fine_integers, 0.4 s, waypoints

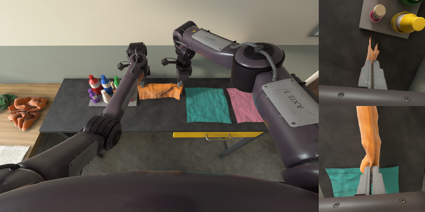R 634 -110 992, 0 0 -100, 100 1 0, 2. L 631 90 991, 0 0 -100, 99 14 0, 2. Base. Head 0 57. Camera 128 0 1568, 53 0 -85, 0 -100 0
63370,-10996,99204,-22132,-22285,13,249,63099,9030,99072,-20613,-23682,30,220,0,0,0,-4,10016

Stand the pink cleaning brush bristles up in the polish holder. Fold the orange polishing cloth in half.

63386,-11038,99196,-22140,-22285,17,406,63069,8972,99065,-20614,-23664,23,195,8,4,-3,9,10014
